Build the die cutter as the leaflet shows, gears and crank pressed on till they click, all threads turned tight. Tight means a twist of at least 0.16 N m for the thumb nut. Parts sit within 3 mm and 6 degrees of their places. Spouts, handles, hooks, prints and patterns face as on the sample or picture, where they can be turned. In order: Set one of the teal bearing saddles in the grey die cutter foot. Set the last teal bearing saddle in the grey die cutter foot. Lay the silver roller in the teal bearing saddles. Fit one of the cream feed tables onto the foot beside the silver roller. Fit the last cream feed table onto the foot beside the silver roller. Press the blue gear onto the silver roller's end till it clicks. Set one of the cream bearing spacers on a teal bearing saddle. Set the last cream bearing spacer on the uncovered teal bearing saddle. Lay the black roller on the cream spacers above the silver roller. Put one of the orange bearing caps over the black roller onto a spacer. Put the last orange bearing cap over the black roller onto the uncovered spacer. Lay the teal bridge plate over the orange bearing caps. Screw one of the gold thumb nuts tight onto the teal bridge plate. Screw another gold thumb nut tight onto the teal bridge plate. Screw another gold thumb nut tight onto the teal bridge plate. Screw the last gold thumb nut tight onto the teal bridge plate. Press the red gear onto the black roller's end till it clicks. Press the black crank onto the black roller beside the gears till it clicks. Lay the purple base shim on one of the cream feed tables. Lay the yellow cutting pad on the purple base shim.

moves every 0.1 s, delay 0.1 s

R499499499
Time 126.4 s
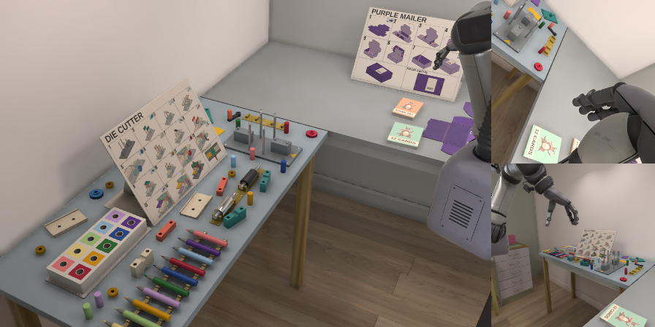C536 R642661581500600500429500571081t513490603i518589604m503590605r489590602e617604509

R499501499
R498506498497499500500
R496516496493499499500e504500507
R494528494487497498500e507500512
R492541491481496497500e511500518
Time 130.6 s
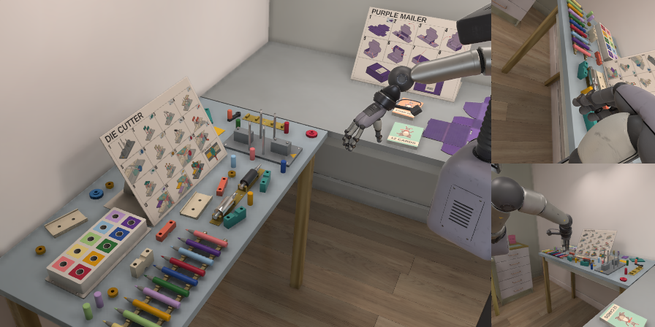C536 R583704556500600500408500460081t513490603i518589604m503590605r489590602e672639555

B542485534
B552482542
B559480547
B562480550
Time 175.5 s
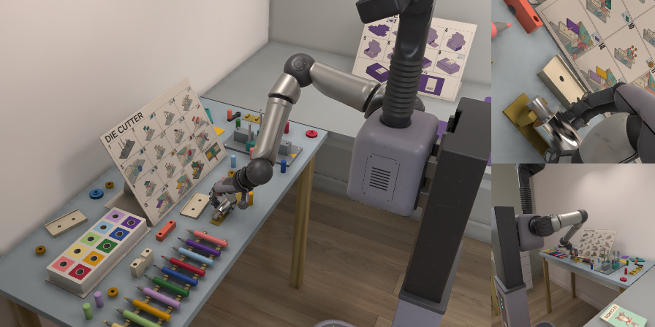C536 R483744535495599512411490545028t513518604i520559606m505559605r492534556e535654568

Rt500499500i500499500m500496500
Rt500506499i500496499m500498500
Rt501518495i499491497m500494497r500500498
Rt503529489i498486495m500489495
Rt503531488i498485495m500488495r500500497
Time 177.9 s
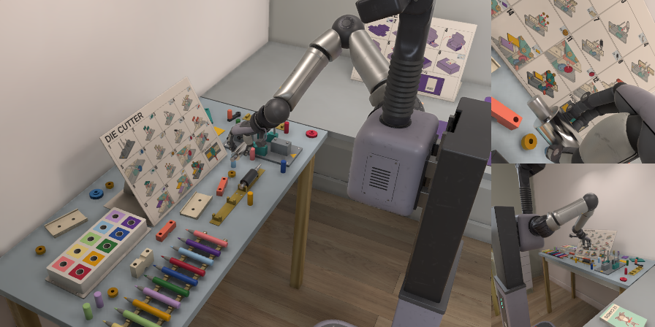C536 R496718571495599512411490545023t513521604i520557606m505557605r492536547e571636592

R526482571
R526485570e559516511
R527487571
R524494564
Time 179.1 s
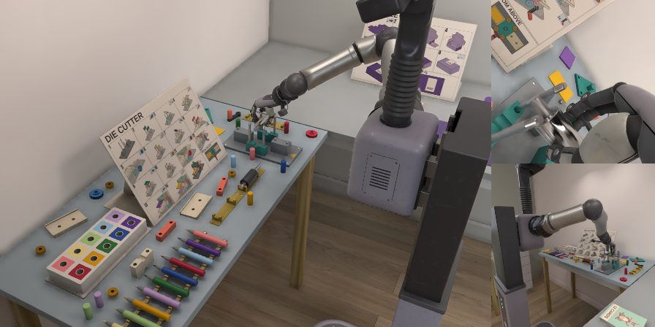C536 R512726617495599512411490545023t513521604i520557606m505557605r492536547e602649601

R500511498
hold
hold
hold
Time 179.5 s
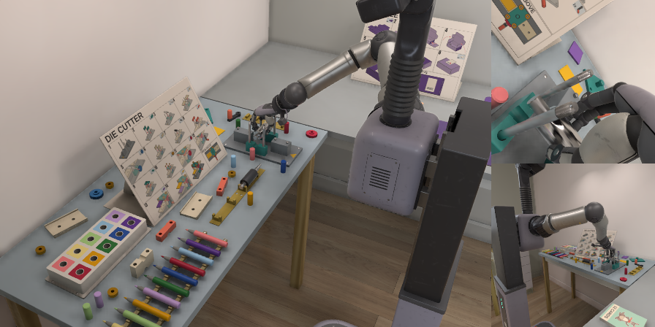C536 R512732617495599512411490545023t513521604i520557606m505557605r492536547e599651602

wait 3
R500497498
hold
hold
Rt502529489i497483494m500486494
hold
hold
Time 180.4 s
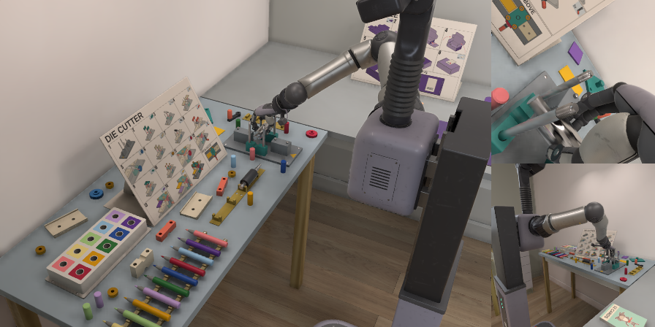C536 R512732616495599512411490545023t513521604i519557605m505557605r492536547e600651602

R500500499501500500500
R500502498502500499500
R500504498
R500504498502500499500
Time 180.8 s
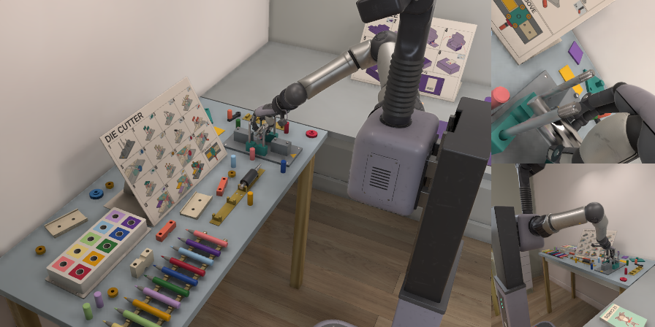C536 R512732616495599513411490545023t512521604i519557605m505557605r492536547e599651602

R500504498502500499500
R500504498
R500505498
R500505499
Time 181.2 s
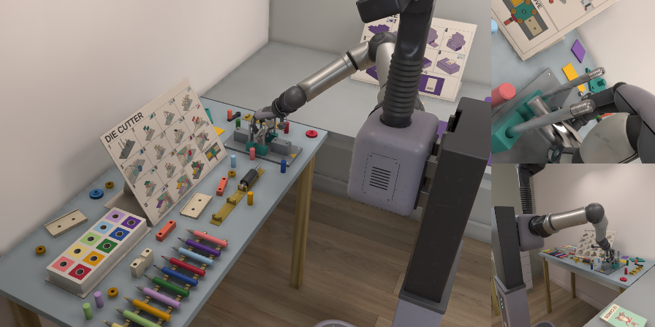C536 R512734616497599515411490545023t512521604i519557605m505557605r492536547e598652602

R500505499
R500505499
R500505499
R500504499
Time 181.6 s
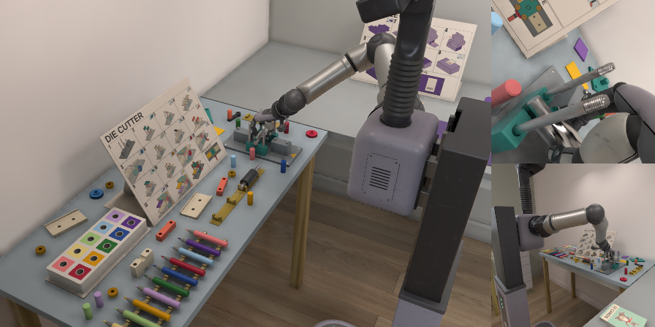C536 R512737616496599515411490545023t512521604i519557605m505557605r492536547e597653602

R500505499
R500504499
R500503499
hold
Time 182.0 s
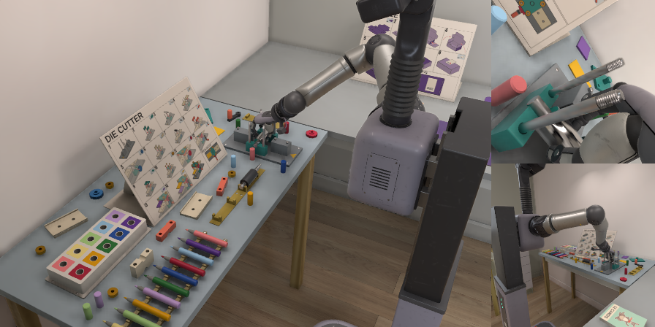C536 R512739616497599515411490545023t512521604i519557605m505557605r492536547e596654602

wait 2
R500501499t501516496i500491498m500493497
Rt501500500i500499500m500499500
Rt500499500i500502500m500501500
Rt500498500i499503500m500503500
Rt500497500i499504500m500504500
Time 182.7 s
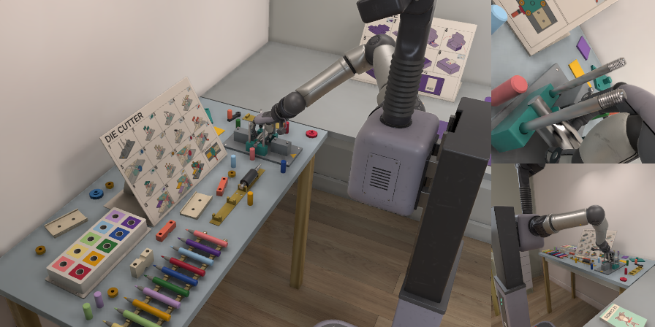C536 R512739616496599515411490545027t512519604i519558606m505558605r492536547e596654602

Rt500496500i500504500m500505500r500499502
Rt500497500i501502500m500503500r500499504
Rt500499500m500501500r500500505
R500494499r500499505
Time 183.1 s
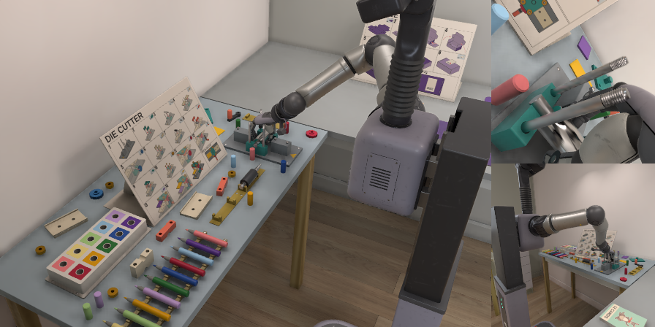C536 R512739616496599515411490545034t512515604i519562606m505562605r492535549e596654602

R500484499t500501500r500499504
R500472499r500499503
R500462499r500500502
R500456498
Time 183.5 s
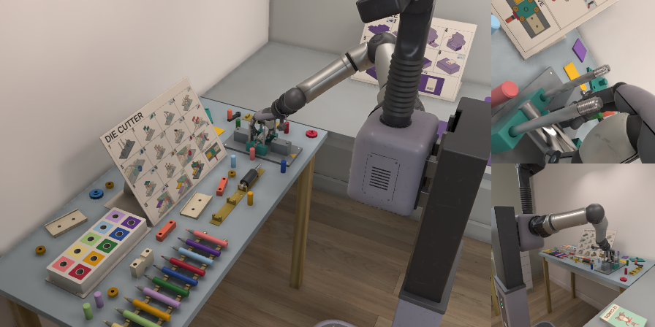C536 R512734616496599515411490545034t512516604i520562606m505563605r492534554e597653602

R500453498
R497454494t500492500i500509500m500508500
R492457485499500500500t500484500i500517500m500516500
R481467470499499499500
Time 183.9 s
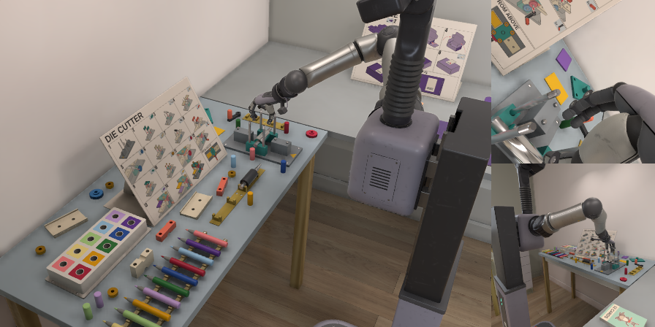C536 R512719616496599515411490545042t512512605i520567606m506567605r492534555e602647600

R470480453498499499500
R460493441497498499500
R456504434496498499500
R455510432495498499500
